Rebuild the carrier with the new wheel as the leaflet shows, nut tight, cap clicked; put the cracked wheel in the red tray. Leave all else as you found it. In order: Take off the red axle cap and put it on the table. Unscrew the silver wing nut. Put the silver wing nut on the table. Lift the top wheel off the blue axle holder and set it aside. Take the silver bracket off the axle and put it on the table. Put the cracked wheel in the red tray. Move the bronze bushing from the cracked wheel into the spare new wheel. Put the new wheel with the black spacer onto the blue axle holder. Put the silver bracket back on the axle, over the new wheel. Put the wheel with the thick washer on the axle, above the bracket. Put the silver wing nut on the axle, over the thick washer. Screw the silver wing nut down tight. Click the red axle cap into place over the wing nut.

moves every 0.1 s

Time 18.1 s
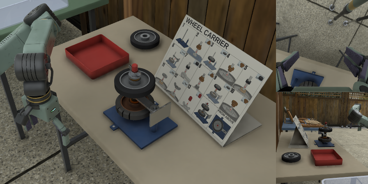C542 R436689419500600500415500552120e422647506

R500500500500500500460
R504497500500497500460
R510492501500492500460
R521484502500483500460
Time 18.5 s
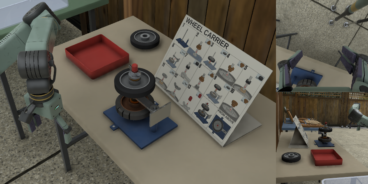C542 R439687419500600500410500544102e421646506

R531476502500474500460
R539469503500468500460
R541467503500467500460e499477485
R542467503500465499460e508488483
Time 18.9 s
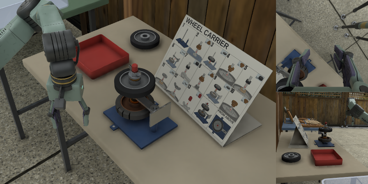C542 R456673420499600500400499498065e420636501

R543468503500465499466e509488480
R542468503501466499500e507484477
R540468503501467499500e511490476
R532475502500473499500e511494480
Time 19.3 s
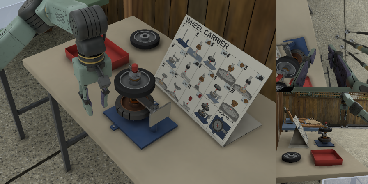C542 R474659421499600500414499449036e424631491

R522484502500482499500
R512491501501490499500
R505496500
R501500500500499499500
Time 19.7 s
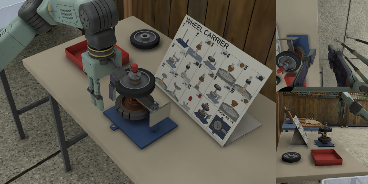C542 R478656422500600500421500438036e426629486

hold
R500500501500500500500
B504501500
B513503500
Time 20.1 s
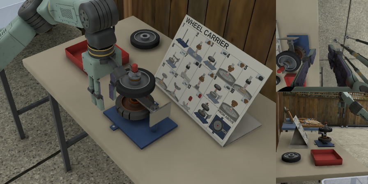C542 R479656423500600500421500438036e426629487

B527506500
B540509500
R501501502 B549511501
B555512501
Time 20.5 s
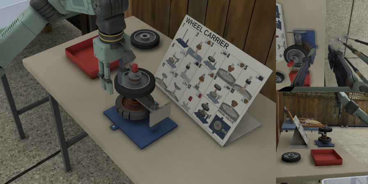C542 R485656441500600500422500438036e431629503

B558513500
B559513500
B556512500
B550511501
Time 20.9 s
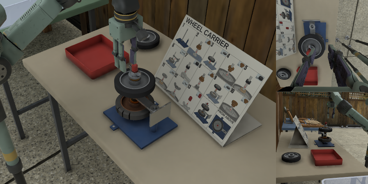C542 R493656466500600500422500438036e440629528

B540509501
B530507500
B518504500
hold
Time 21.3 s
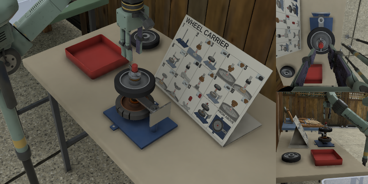C542 R497656478500600499422499438036e444629542

hold
hold
hold
hold
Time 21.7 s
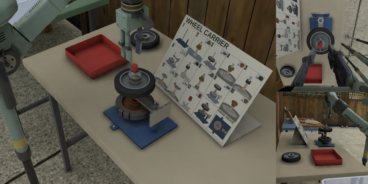C542 R497656477500600500422500438036e444629541

hold
R503507502
R505515503
R504522503
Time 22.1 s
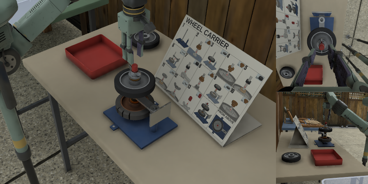C542 R498661477500600500422500438036e444630542

R502525501
R500523500
R500518499
R500510500
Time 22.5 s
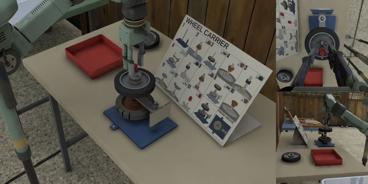C542 R498670477500600500422500438036e445634545

R500503500
hold
R500500500500500500464
hold
hold
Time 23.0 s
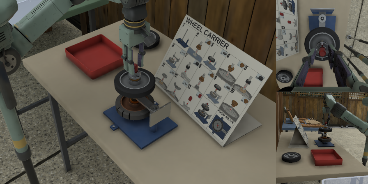C542 R498670478500600500422500438032e445635546

hold
hold
hold
hold
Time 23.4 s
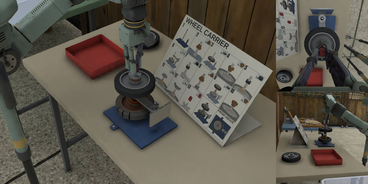C542 R498670477500600500422500438018e445635546

hold
hold
hold
R500494500
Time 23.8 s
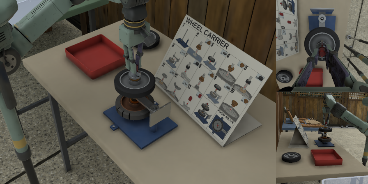C542 R498670477500600500422500438018e445635546

R500487501
R498478503
R496475508
R490483521
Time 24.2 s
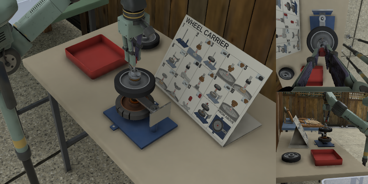C542 R497662479500600500422500438018e444631545

R485496533
R484505537
R485510534
R487520530
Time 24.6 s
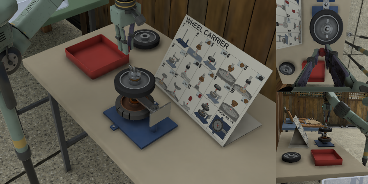C542 R491663494501600500422500438018e434633557

R488531528
R488539527
R488543526
R489544524
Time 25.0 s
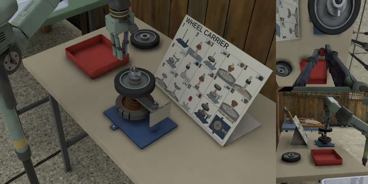C542 R486679506500600500422500438018e426643570

R490546523
R490548522e483530521
R491546520e484529518
R492548519e484529516
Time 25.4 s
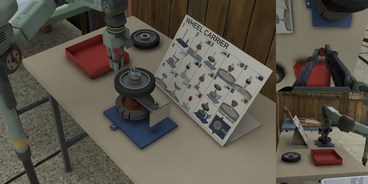C542 R481700516500600500422500438018e419655579

R493548516
R495546511
R497540505
R499528502
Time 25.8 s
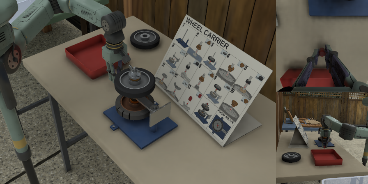C542 R479719521500600500422500438018e415666583

R500517500
R500507500
hold
hold
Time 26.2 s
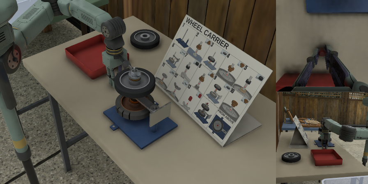C542 R479723521500600500422500438018e414668583

R500502500500500500518
hold
hold
hold
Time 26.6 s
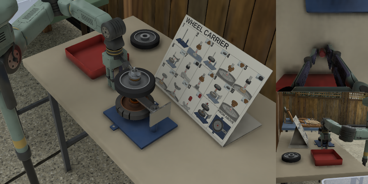C542 R479724521500600500422500438033e414668584

R500499500
hold
R500496500
R500489500
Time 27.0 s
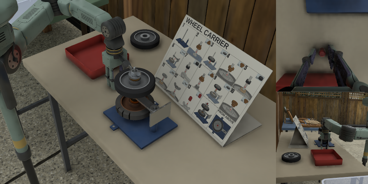C542 R479723521500600500422500438036e414668584

R501477499
R501464497
R503456493500500500503
R506453488
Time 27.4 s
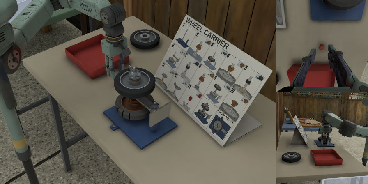C542 R480707519501600500422500438036e415660582

R508453483
R509454480
R509454479
R510455478
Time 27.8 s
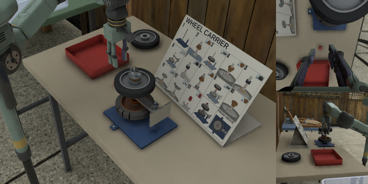C542 R484686510500600500422500438039e422648574

R510457477e520479478
R511458476
R513460473
R514466469
